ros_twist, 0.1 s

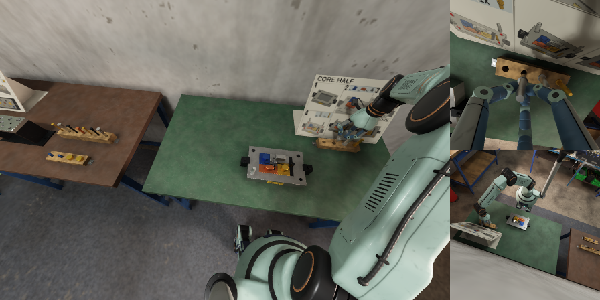R 530 -281 931, 1 0 -100, -25 -97 0, 7, tips 0 -21 147, 7 4 145, -5 3 146. Base. Camera 39 219 1506, 49 7 -87, 15 -99 0

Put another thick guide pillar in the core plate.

twist: {linear: {x: -0.059, y: 0.210, z: 0.068}, angular: {x: 0.00, y: 0.00, z: 0.00}}
gripper: {position: 0.004}
thumb: {thumb_x: 0.000, thumb_y: 0.000, thumb_z: 0.000}
index: {index_x: 0.000, index_y: 0.000, index_z: 0.000}
middle: {middle_x: 0.000, middle_y: 0.000, middle_z: 0.000}
cmd_vel: {linear: {x: 0.000, y: 0.000}, angular: {z: 0.00}}
